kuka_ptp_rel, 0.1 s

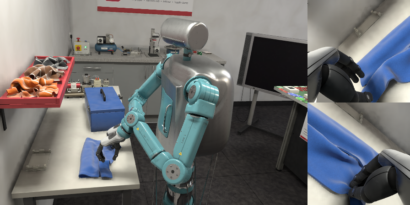R joints 36 24 -77 119 -2 -106 94, 361 -86 21, 2 0 -100, 94 -34 2, 0, tips 14 37 125, 21 51 126, 4 51 125. L joints 22 23 -47 128 0 -97 50, 396 108 82, 2 0 -100, -100 1 -2, 32, tips 15 -23 124, 21 -70 125, 4 -71 125. Torso joints 387. Base. Camera 441 1133 768, -21 -91 -37, -98 20 6

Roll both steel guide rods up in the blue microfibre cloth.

R: PTP_REL {A1 0.06, A2 0.92, A3 -0.07, A4 0.96, A5 0.22, A6 0.58, A7 -0.61}
